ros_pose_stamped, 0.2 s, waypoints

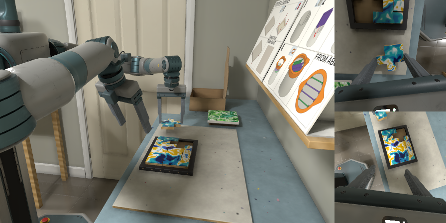R 483 -156 187, 24 35 -91, 83 -56 0, 97. L 605 184 68, 0 0 -100, -100 2 0, 88. Base. Camera 587 -885 492, 0 94 -34, 100 0 0
right_pose: {position: {x: 0.4828, y: -0.1558, z: 0.1874}, orientation: {x: -0.861, y: -0.459, z: -0.193, w: 0.101}}
right_gripper: {position: 0.0972}
left_pose: {position: {x: 0.6052, y: 0.1843, z: 0.0678}, orientation: {x: 0.702, y: -0.713, z: -0.001, w: 0.002}}
left_gripper: {position: 0.0883}
base: {forward: 0.0000, left: 0.0000, turn_left: 0.000}

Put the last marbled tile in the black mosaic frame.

right_pose: {position: {x: 0.4828, y: -0.1560, z: 0.1875}, orientation: {x: -0.861, y: -0.459, z: -0.193, w: 0.101}}
left_pose: {position: {x: 0.6101, y: 0.1651, z: 0.0783}, orientation: {x: 0.813, y: -0.583, z: -0.001, w: 0.002}}
left_gripper: {position: 0.0789}
base: {forward: 0.0000, left: -0.0002, turn_left: 0.000}
